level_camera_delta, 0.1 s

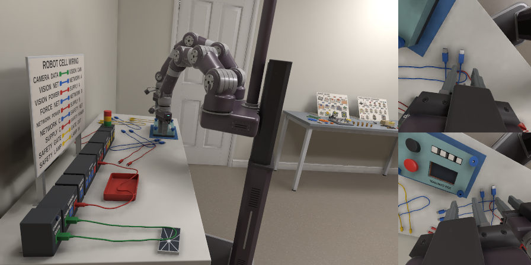R -202 370 1510, 0 100 0, 65 0 -76, 35. L -159 443 1376, 1 100 -1, 62 -2 -79, 35. Base. Camera 1322, 3 29 96, 99 -12 0

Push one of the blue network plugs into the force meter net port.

R474508501500500501500 L497520507502500501500 B500500500
